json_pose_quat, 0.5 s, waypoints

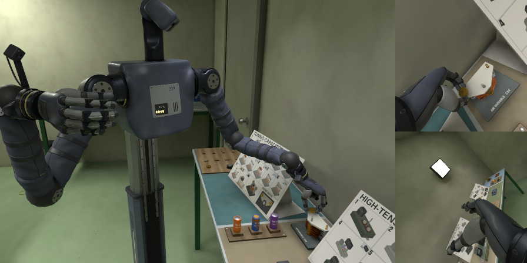R 422 -316 602, 32 95 -4, 95 -32 -1, 96, tips 15 -12 123, 21 106 124, 4 106 125, -13 107 122, -28 104 102. L 507 420 84, -1 0 -100, -75 -67 1, 21, tips 15 -29 124, 23 -65 125, 6 -65 124, -10 -41 57, -22 -41 52. Base. Camera 939 -496 711, -75 58 -32, 62 79 0
{"right": {"position": [0.422, -0.316, 0.602], "rotation": [0.409, -0.588, -0.416, -0.561], "gripper": 0.096, "thumb": [0.015, -0.012, 0.123], "index": [0.021, 0.106, 0.124], "middle": [0.004, 0.106, 0.125], "ring": [-0.013, 0.107, 0.122], "little": [-0.028, 0.104, 0.102]}, "left": {"position": [0.507, 0.420, 0.084], "rotation": [0.001, 0.913, -0.409, -0.003], "gripper": 0.021, "thumb": [0.015, -0.029, 0.124], "index": [0.023, -0.065, 0.125], "middle": [0.006, -0.065, 0.124], "ring": [-0.010, -0.041, 0.057], "little": [-0.022, -0.041, 0.052]}, "base": [0.000, 0.000, 0.000]}

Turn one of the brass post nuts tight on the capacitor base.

{"right": {"position": [0.423, -0.315, 0.602], "rotation": [0.408, -0.588, -0.415, -0.561]}, "left": {"position": [0.507, 0.421, 0.084], "rotation": [0.003, 0.984, -0.178, 0.002], "gripper": 0.027, "thumb": [0.016, -0.026, 0.125], "index": [0.024, -0.069, 0.125], "middle": [0.006, -0.068, 0.124], "ring": [-0.010, -0.040, 0.058], "little": [-0.022, -0.041, 0.053]}, "base": [0.000, 0.000, -0.001]}
